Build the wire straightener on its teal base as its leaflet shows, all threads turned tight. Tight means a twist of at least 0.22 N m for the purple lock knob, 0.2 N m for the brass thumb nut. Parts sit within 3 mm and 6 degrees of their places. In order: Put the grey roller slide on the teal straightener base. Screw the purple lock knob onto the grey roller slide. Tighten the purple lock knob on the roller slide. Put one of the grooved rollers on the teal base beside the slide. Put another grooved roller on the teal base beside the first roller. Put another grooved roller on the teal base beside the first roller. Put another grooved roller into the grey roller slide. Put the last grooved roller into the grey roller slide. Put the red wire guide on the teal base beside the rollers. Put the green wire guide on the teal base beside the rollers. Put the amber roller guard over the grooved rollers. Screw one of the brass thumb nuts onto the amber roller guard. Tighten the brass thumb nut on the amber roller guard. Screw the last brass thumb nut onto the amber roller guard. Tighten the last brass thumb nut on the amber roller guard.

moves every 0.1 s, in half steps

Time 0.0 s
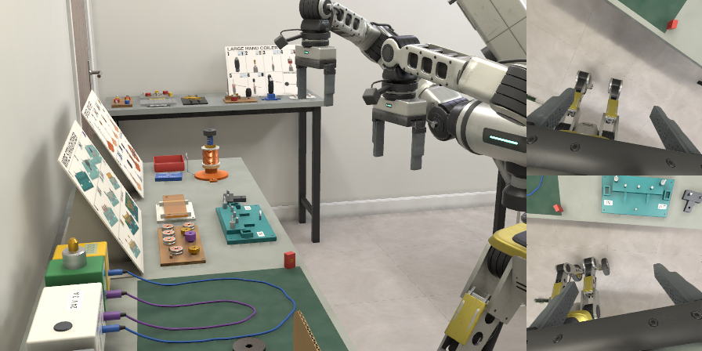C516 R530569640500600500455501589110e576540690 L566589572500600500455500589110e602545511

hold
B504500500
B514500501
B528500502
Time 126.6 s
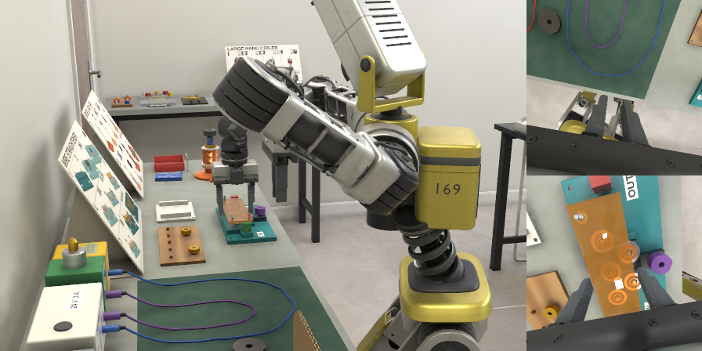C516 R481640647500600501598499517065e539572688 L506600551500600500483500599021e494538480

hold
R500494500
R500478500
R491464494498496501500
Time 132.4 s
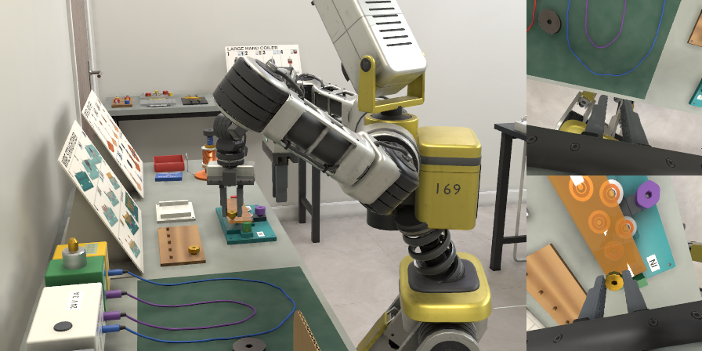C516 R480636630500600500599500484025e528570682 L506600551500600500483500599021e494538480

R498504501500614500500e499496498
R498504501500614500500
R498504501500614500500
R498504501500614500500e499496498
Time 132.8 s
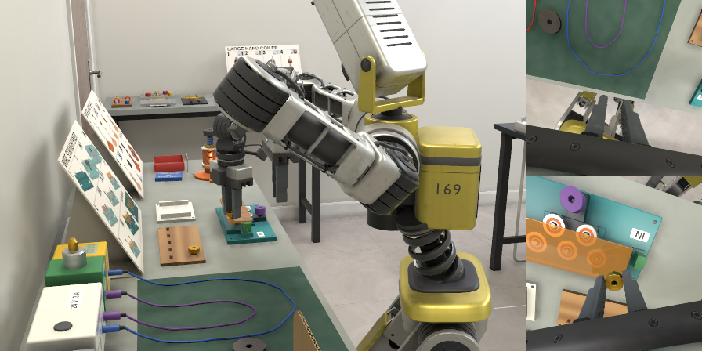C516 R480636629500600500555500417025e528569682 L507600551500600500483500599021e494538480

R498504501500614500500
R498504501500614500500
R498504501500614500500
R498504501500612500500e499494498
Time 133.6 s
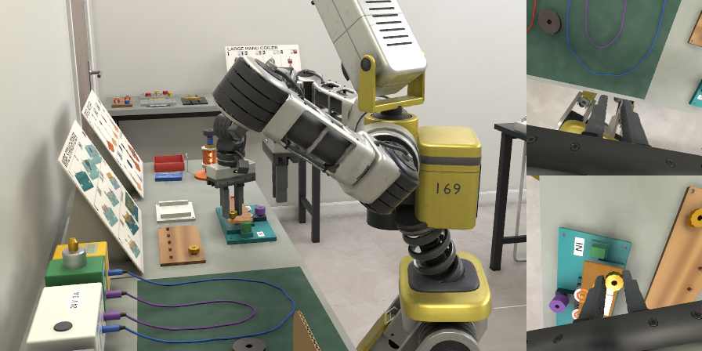C516 R480636629500600500413500451025e528567682 L506600551500600500483500599021e494538480

R498504501500614500500
R498504501500614500500
R498504501500606500500
R498504501500568500500
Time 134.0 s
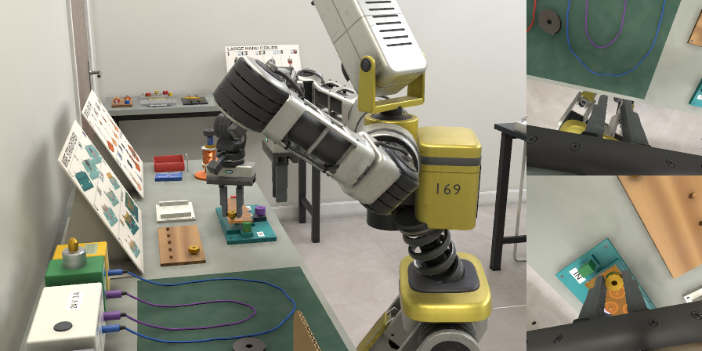C516 R480636629500600500403500526025e528567682 L506600551500600500483500599021e494538480

hold
hold
hold
R500500500
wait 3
R500500500500500500510
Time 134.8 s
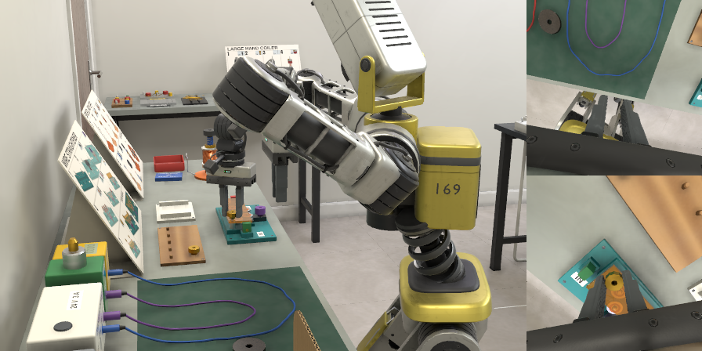C516 R480636629500600500405500530025e528567682 L506600551500600500483500599021e494538480

R500500500500500500509
hold
hold
R500502500500482500500
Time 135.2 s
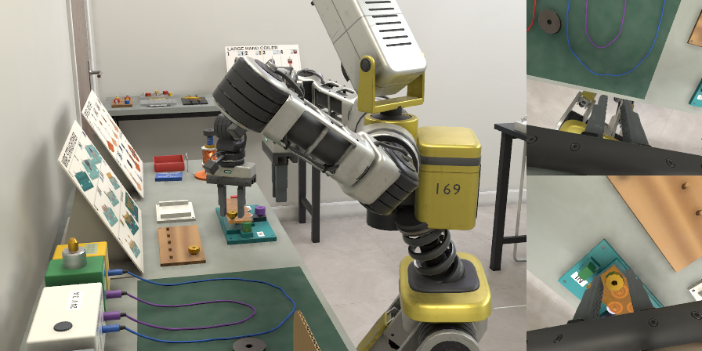C516 R480636629500600500404500529034e528567682 L506600551500600500483500599021e494538480

R498502501500440500500
R498502501500402500500
R500502500500386500500
R502502499500384500500e501502502
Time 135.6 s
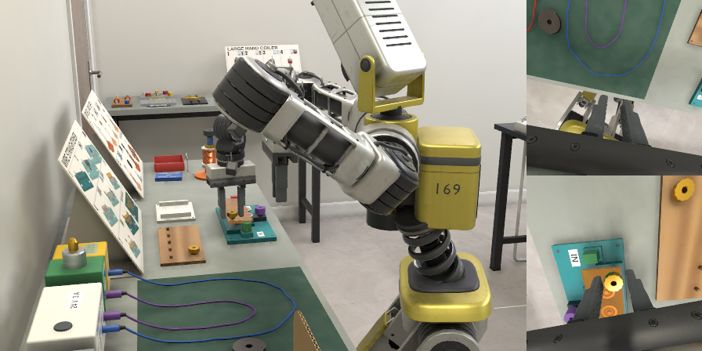C516 R480637629500600500408500460034e528568682 L506600551500600500483500599021e494538480

R501500502500384500500
R500500500500384500500
R500500500500384500500
R500500500500384500500e500500500
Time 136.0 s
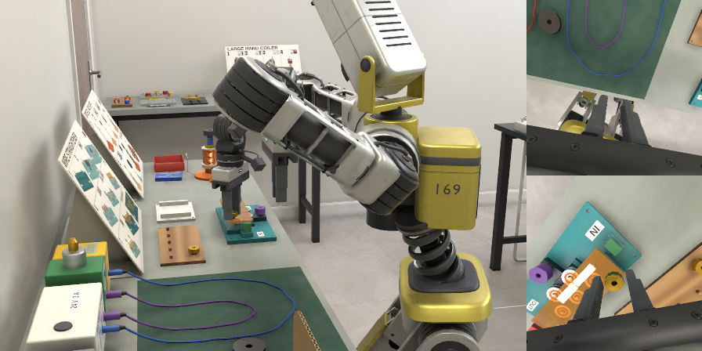C516 R480637630501600500470500405034e528569682 L506600551500600500483500599021e494538480

R500500500500384500500
R500500500500384500500
R500500500498384501500e500502500
R500500500498384501500
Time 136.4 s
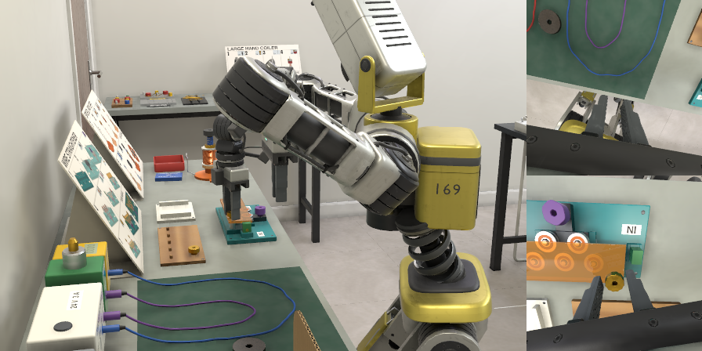C516 R480637630500600500552500415034e528570682 L506600551500600500483500599021e494538480

R500500500500384500500
R500502500500384500500
R500500500500384500500e500500500
R500500500500384500500
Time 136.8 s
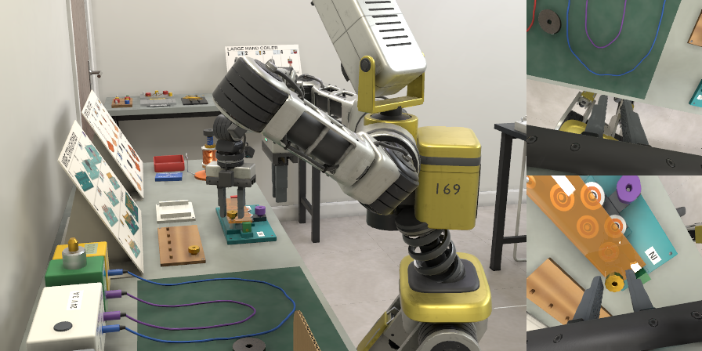C516 R480637630501600500596499473034e528570682 L506600551500600500483500599021e494538480

R500500500500382500500
R500500500500384500500
R500500500500384500500e500498500
R500500500500384500500
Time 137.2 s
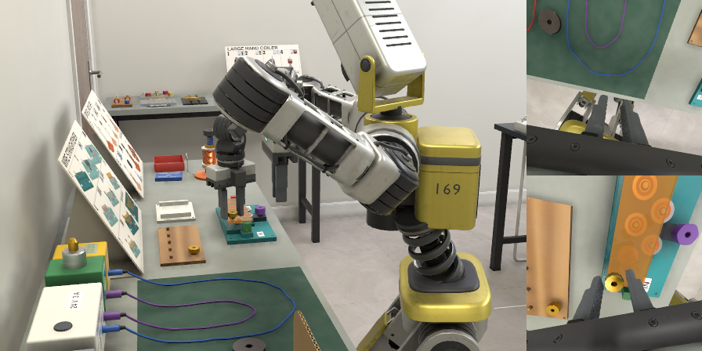C516 R480637630500600500584500555034e528571682 L506600551500600500483500599021e494538480

R500500500500384500500
R500500500500384500500
R500500500500384500500e500502500
R500500500500384500500
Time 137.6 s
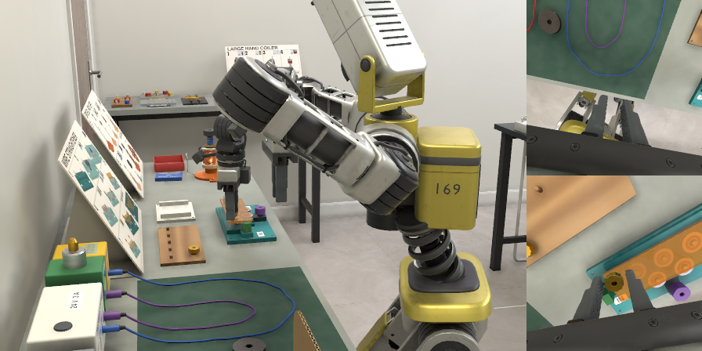C516 R480637630500600500503500600034e528572682 L506600551500600500483500599021e494538480

R500500500500384500500
R500500500500402500500e500500500
R501500502500444500500
R500500500500482500466
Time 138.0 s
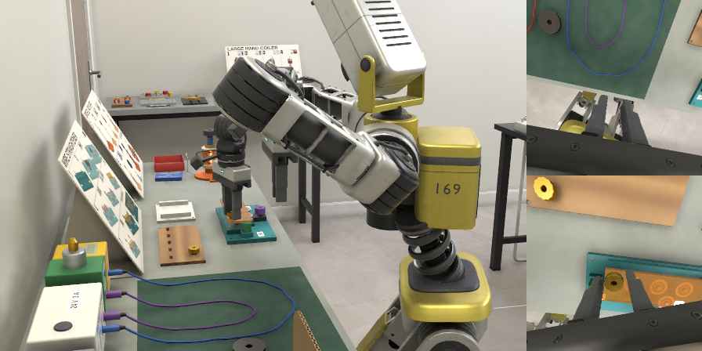C516 R480637630500600500449500586034e528572683 L506600551500600500483500599021e494538480

hold
hold
hold
R498500501500518500500
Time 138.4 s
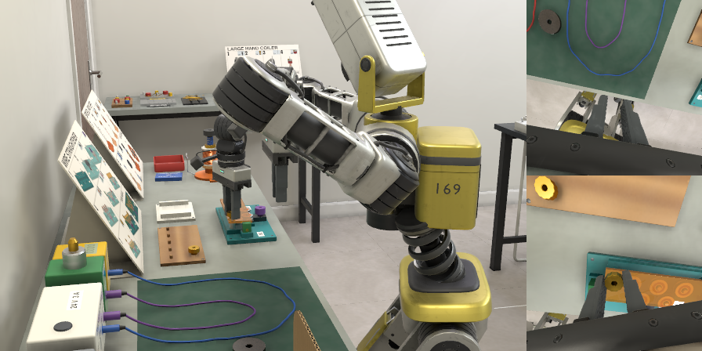C516 R480637629500600500450500586024e528572683 L506600551500600500483500599021e494538480

R498500501500562500500
R498500501500600500500
R498500501500614500500e499494498
R498500501500616500500
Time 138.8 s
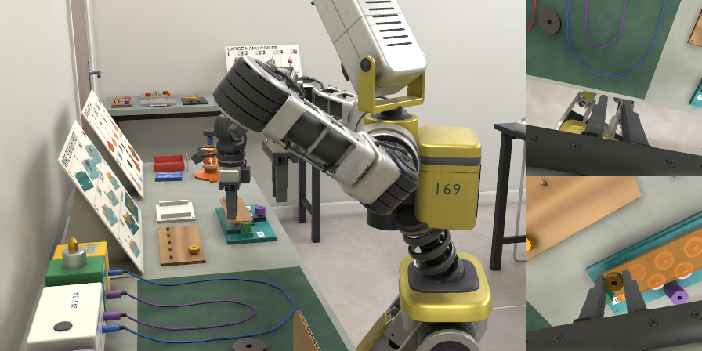C516 R480637629500600500517500598024e528572682 L506600551500600500483500599021e494538480

R498500501500618500500
R498500501500618500500
R498500501500616500500e499494498
R498500501500616500500
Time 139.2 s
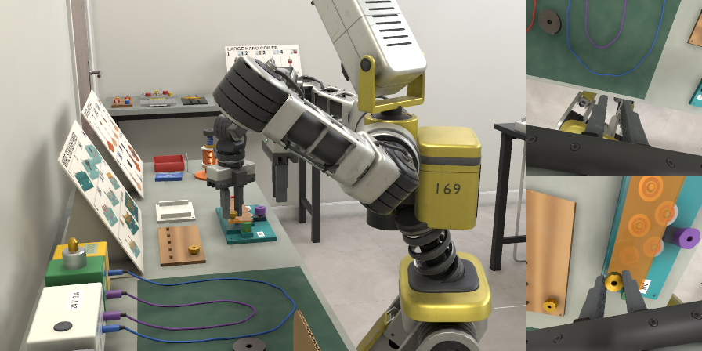C516 R480637629500600500586500551024e528571682 L506600551500600500483500599021e494538480

R498500501500616500500
R500500503500616500500e499496498
R500500503500616500500
R500500503500618500500
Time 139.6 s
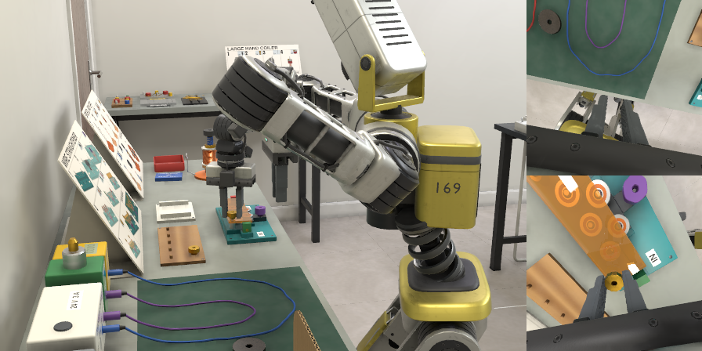C516 R480637629500600500598500479024e528570682 L506600551500600500483500599021e494538480

R501500502500618500500e503492500
R501500502500616500500
R501500502500616500500
R501502502500616500500
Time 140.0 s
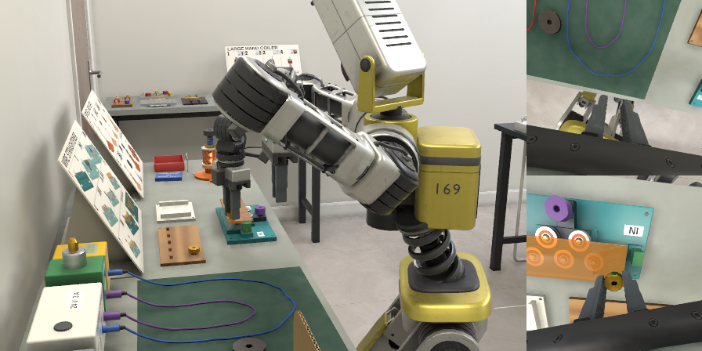C516 R480637629500600500538500408024e528570682 L506600551500600500483500599021e494538480

R500502500500616500500
R500502500500616500500e498492497
R500502500500616500500
R500502500500616500500
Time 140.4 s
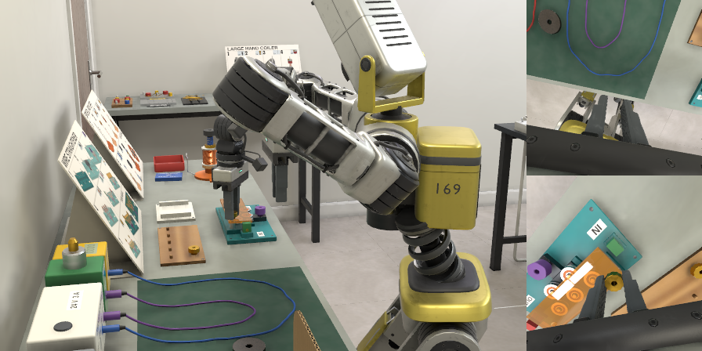C516 R480637629500600500456500410024e528569682 L506600551500600500483500599021e494538480

R500502500500616500500
R500502500500618500500e499494498
R500502500500618500500
R500502500500616500500
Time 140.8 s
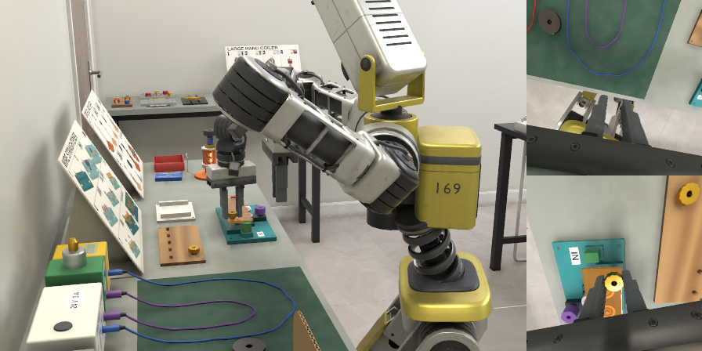C516 R480637630500600500403500475024e528568682 L506600551500600500483500599021e494538480

R500502500498616501500
R500502500498598501500e502494499
R500502500500554500500
R500502500500518500500
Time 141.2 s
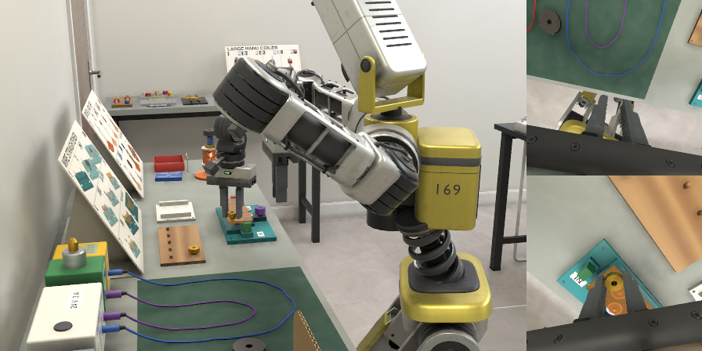C516 R480637630500600500405500530024e528567682 L506600551500600500483500599021e494538480

hold
hold
R500502500500498500510
R500502500500498500509
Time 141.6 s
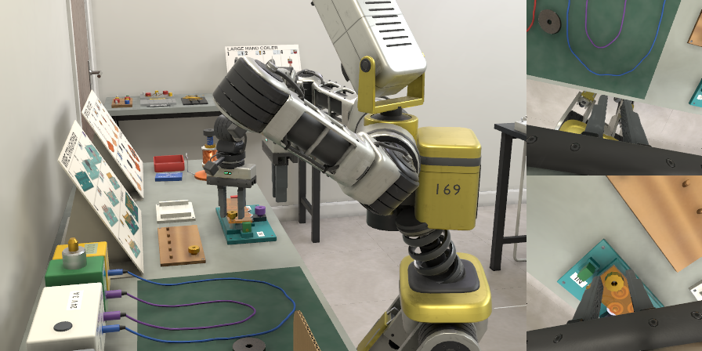C516 R480637630500600500405500531034e528567682 L506600551500600500483500599021e494538480

hold
hold
R500498500500482500500
R500498500500438500500
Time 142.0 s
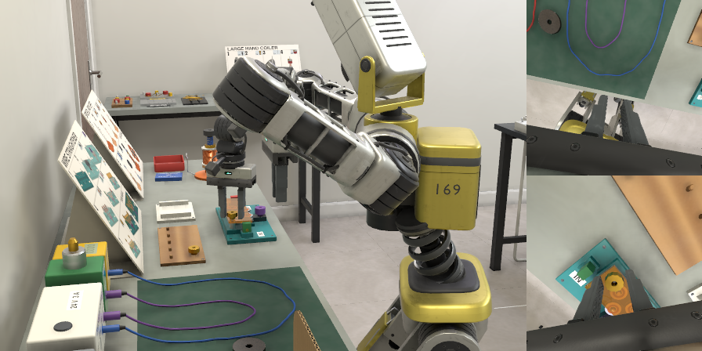C516 R480637630500600500402500520033e528567682 L506600551500600500483500599021e494538480

R500500500500402500500
R500500500500386500500
R500500500500384500500e500500500
R500500500500384500500
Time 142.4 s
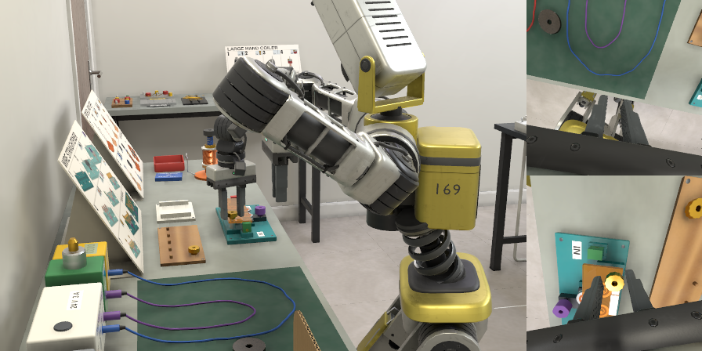C516 R480637630500600500419500442033e528568682 L506600551500600500483500599021e494538480

R500500500500384500500
R500500500500384500500
R498500501500384500500e501500502
R500500500500384500500
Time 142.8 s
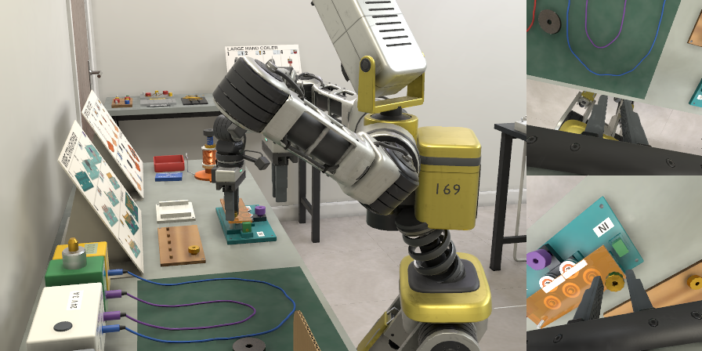C516 R480637630500600500491500400033e528569682 L506600551500600500483500599021e494538480

R500500500500384500500
R500502500500384500500
R500500500500384500500e500500500
R500500500500384500500
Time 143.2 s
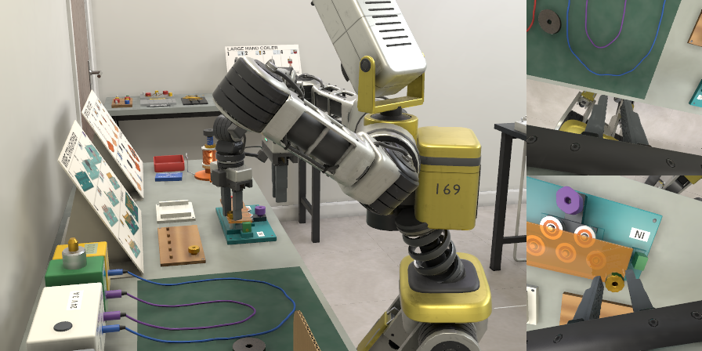C516 R480637630501600500569500427033e528570682 L506600551500600500483500599021e494538480

R500500500500382500500
R500500500500382500500
R500500500500384500500e501500502
R500500500500384500500
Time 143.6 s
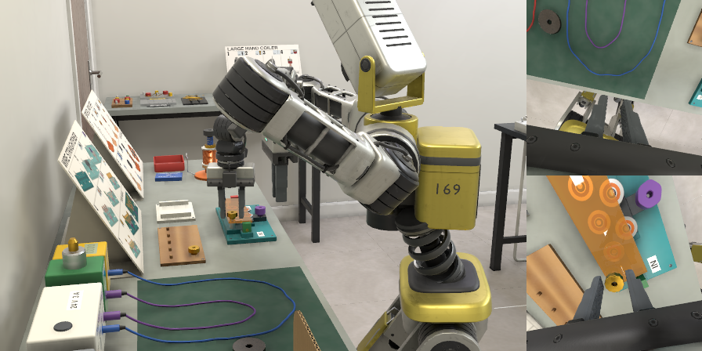C516 R480637630500600501600500505033e528571682 L506600551500600500483500599021e494538480

R500500500500384500500
R500500500500384500500
R500500500500384500500e499500498
R500500500500384500500
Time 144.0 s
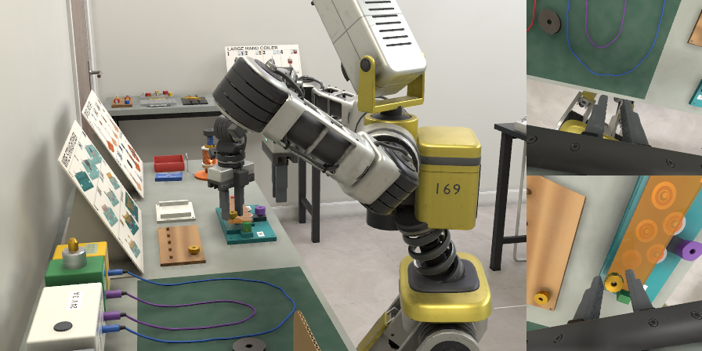C516 R480637630500600501562500579033e528572682 L506600551500600500483500599021e494538480

R500500500500384500500
R500500500500384500500e500500500
R500500500500384500500
R500500500500384500500
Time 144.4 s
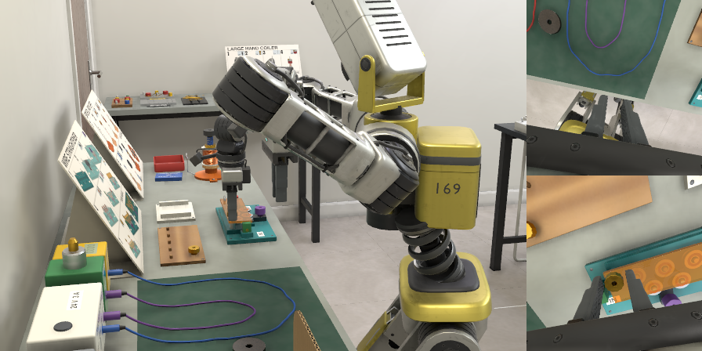C516 R480637629500600500492500600033e528572683 L506600551500600500483500599021e494538480

R500500500500402500500
R498500501500446500500
R498500501500482500467
R500500500
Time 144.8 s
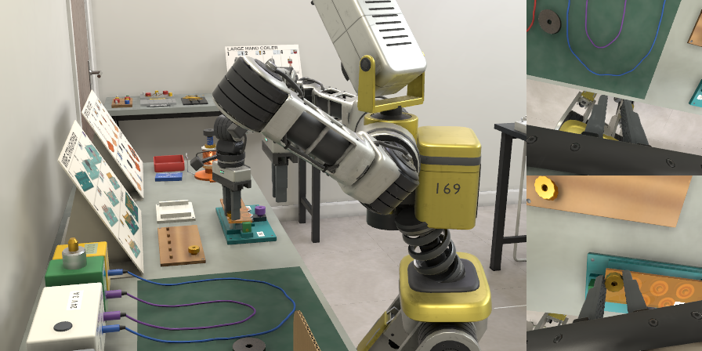C516 R480637629500600500448500586025e528573683 L506600551500600500483500599021e494538480

hold
hold
R500500500502518499500
R500500500502562499500e500490500
R500500500500600500500
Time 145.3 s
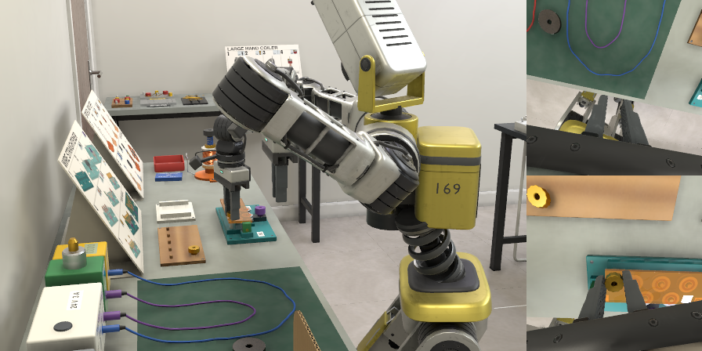C516 R480637629500600500466500594025e528572682 L506600551500600500483500599021e494538480

R500500500500614500500
R500500500500616500500
R500500500500616500500e499494498
R500500500500616500500
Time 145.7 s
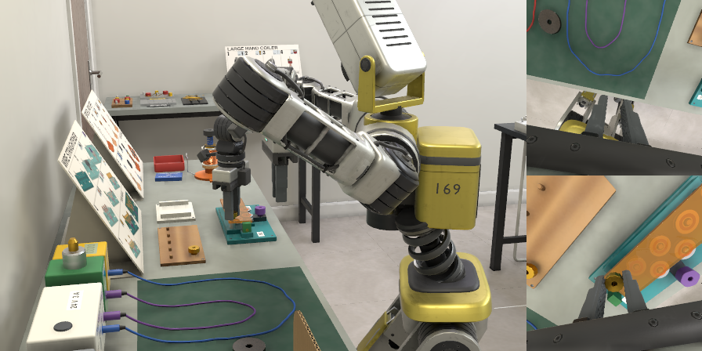C516 R480637629500600500548500588025e528571682 L506600551500600500483500599021e494538480

R500500500500616500500
R500500500500616500500
R500500500500616500500e498494497
R500500500500618500500
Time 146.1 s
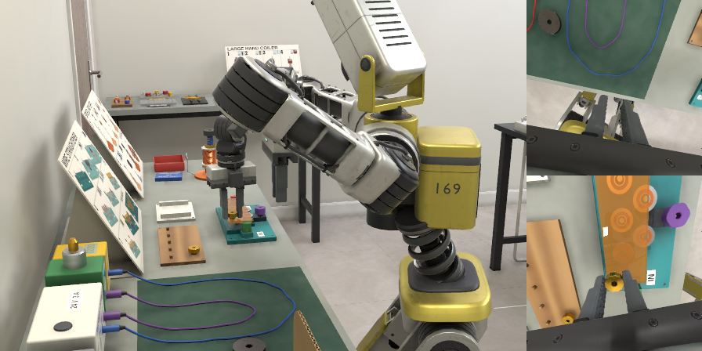C516 R480637629500600500598500522025e528571682 L506600551500600500483500599021e494538480

R500500500500618500500
R500500500500616500500
R500500500500616500500e499494498
R500500500500616500500
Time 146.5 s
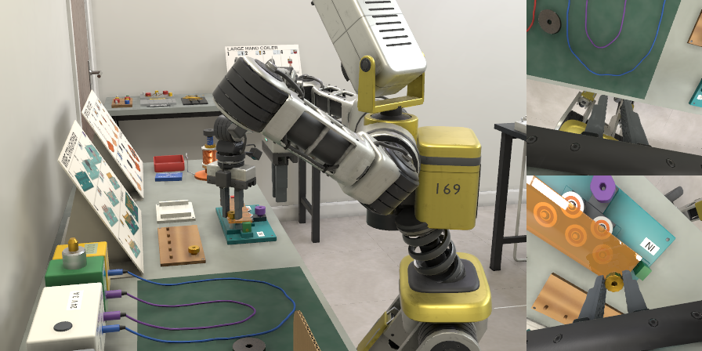C516 R480637629500600500580500440025e528570682 L506600551500600500483500599021e494538480

R500500500500616500500
R500500500500616500500
R500500500500616500500e499494498
R500500500500616500500
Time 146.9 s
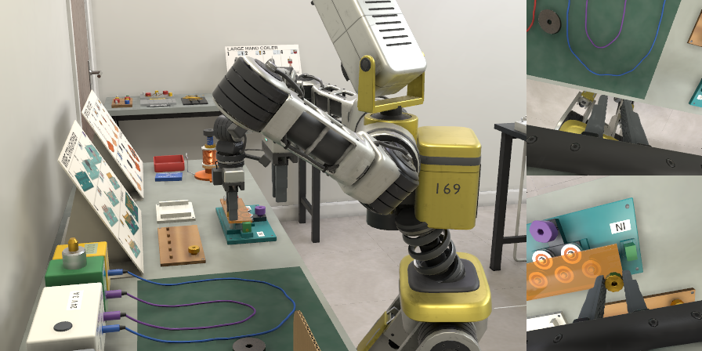C516 R480637629500600500508500400025e528570682 L506600551500600500483500599021e494538480

R500500500498618501500
R500500500498618501500e502494499
R498500501500616500500
R498500501500616500500
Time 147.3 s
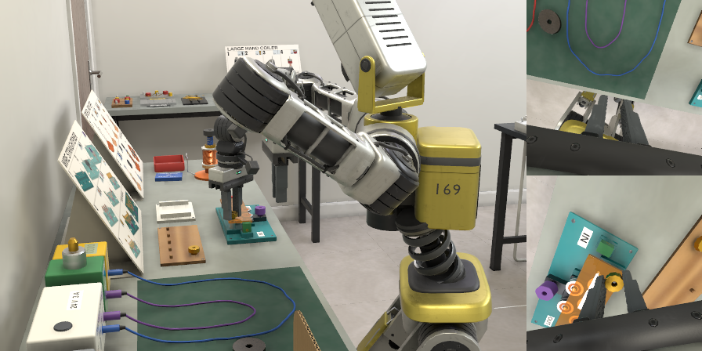C516 R480637629500600500437500422025e528569682 L506600551500600500483500599021e494538480

R498500501500616500500
R500500500500616500500e499494498
R500500500500616500500
R500500500498600501500
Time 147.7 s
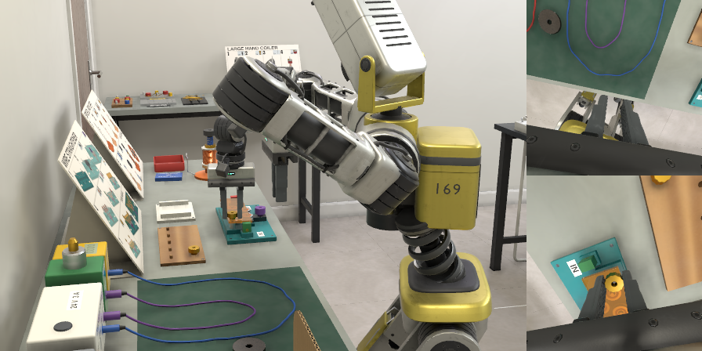C516 R480637629500600500400500506025e528568682 L506600551500600500483500599021e494538480

R500500500498556501500
hold
hold
R500500500500500500510
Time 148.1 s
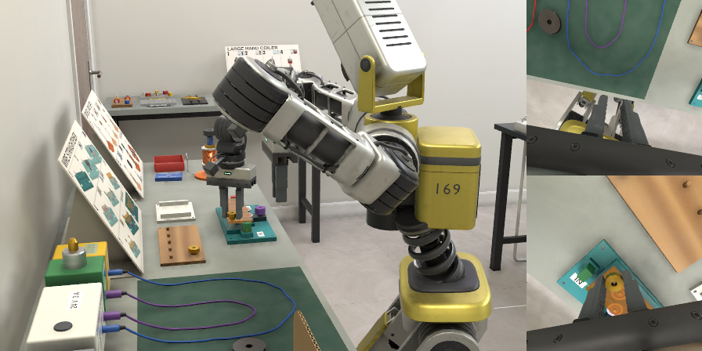C516 R480637629500600500405500531025e528568682 L506600551500600500483500599021e494538480

R500500500500500500509
hold
hold
R500500500500496500500
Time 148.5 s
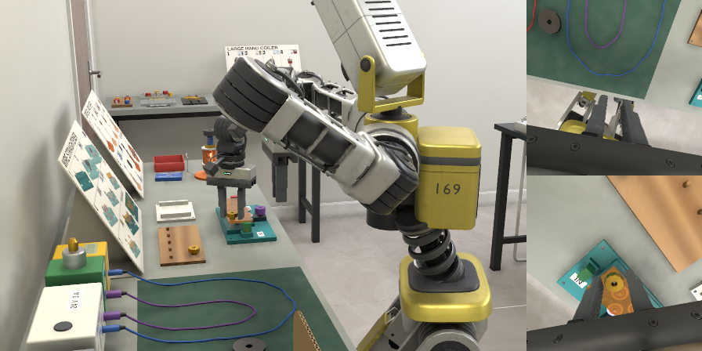C516 R480637629500600500405500531034e528568682 L506600551500600500483500599021e494538480

R500500500500462500500
R500500500500416500500e500498500
R498500501500390500500
R500500500500384500500
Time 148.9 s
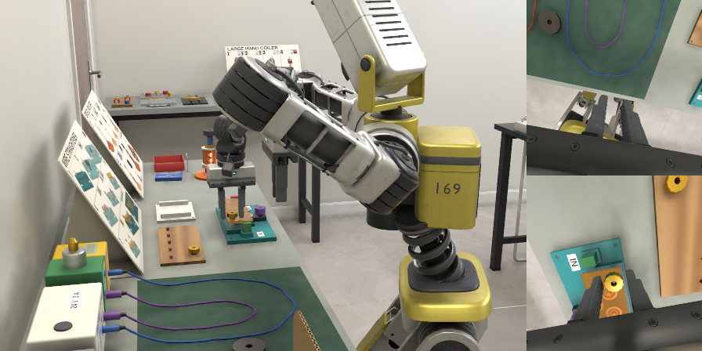C516 R480637629500600500405500470034e528568682 L506600551500600500483500599021e494538480

R500502500500384500500
R500500500500384500500e500500500
R501500502500384500500
R500500500501384502500
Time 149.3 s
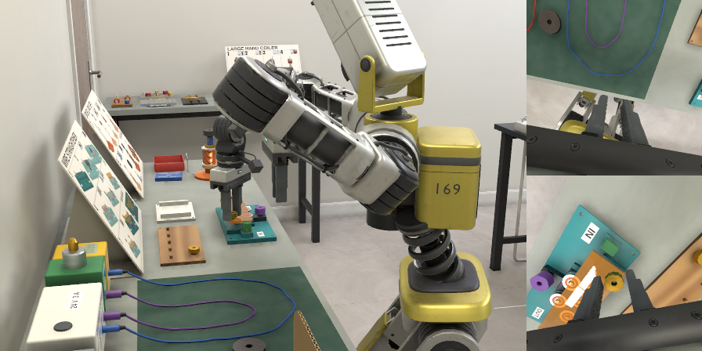C516 R480637630500600500460500408034e528569682 L506600551500600500483500599021e494538480

R500500500500384500500
R500500500500384500500e500500500
R500500500500384500500
R500500500500384500500
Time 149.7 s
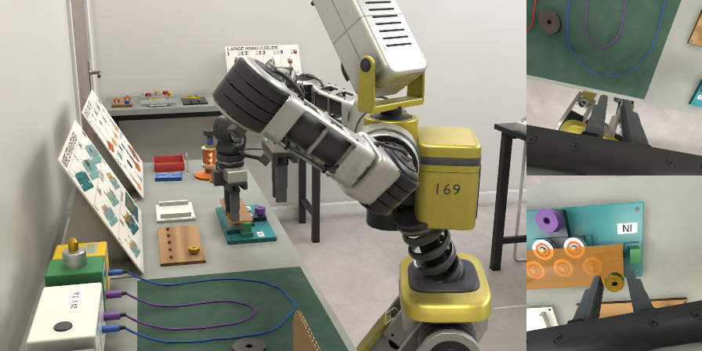C516 R480637630500600500533500405034e528570682 L506600551500600500483500599021e494538480

R500500500500384500500
R500500500500384500500e501500502
R500500500500382500500
R500500500500382500500
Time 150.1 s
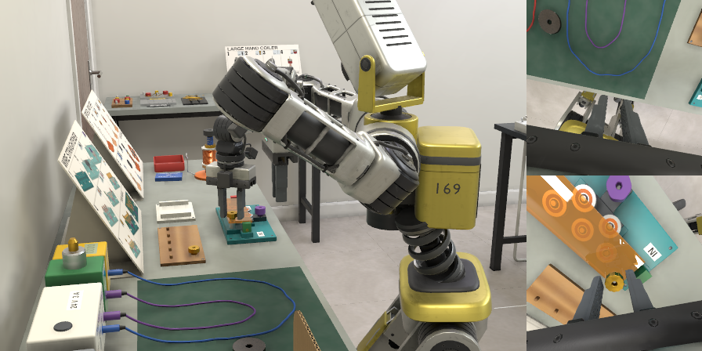C516 R480637629500600500596500473034e528570682 L506600551500600500483500599021e494538480

R500500500500384500500
R500500500500384500500e500500500
R500500500500384500500
R500500500500384500500
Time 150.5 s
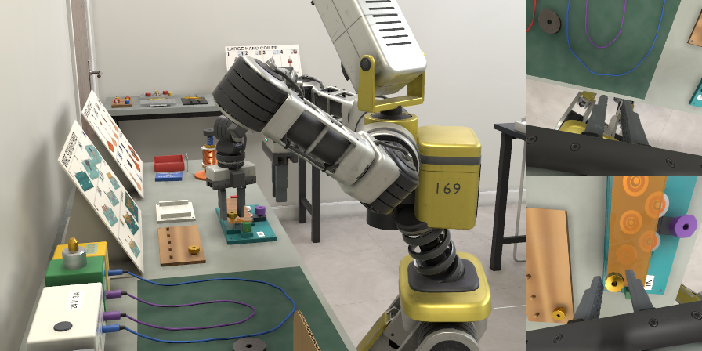C516 R480637629500600500583500555034e528571682 L506600551500600500483500599021e494538480

R501500502500384500500
R500500500500384500500e499500498
R500500500500384500500
R498500501500384500500
